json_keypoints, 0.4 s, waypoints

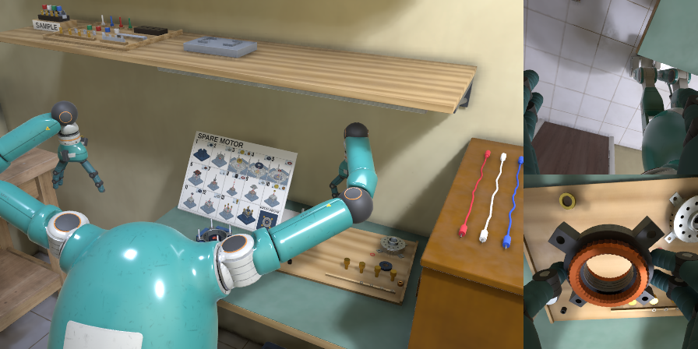R 549 -477 1011, 0 0 -100, -19 -98 0, 73, tips 0 -48 145, 12 42 141, -12 43 144. L 320 341 1095, 0 0 -100, 0 -100 0, 126, tips 0 75 145, 12 -74 147, -12 -74 147. Camera -834 -500 1815, 86 20 -46, 22 -98 0
{"right": {"points": [549.3, -476.4, 1130.9, 558.4, -431.1, 1010.7, 540.3, -522.7, 1011.1], "thumb": [0.0, -48.3, 145.4], "index": [11.5, 41.8, 140.6], "middle": [-11.5, 42.8, 144.3]}, "left": {"points": [320.2, 341.0, 1214.8, 320.1, 268.0, 1094.8, 320.1, 414.1, 1094.9], "thumb": [0.0, 75.1, 145.4], "index": [11.5, -74.0, 146.6], "middle": [-11.5, -74.0, 146.6]}}

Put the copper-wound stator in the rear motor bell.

{"right": {"points": [492.8, -331.7, 1179.6, 501.5, -294.2, 1059.4, 483.8, -370.6, 1059.9], "thumb": [0.0, -19.0, 140.5], "index": [11.5, 20.8, 136.6], "middle": [-11.5, 20.8, 140.9]}, "left": {"points": [319.8, 341.5, 1214.7, 319.7, 268.5, 1094.7, 319.8, 414.6, 1094.7]}}
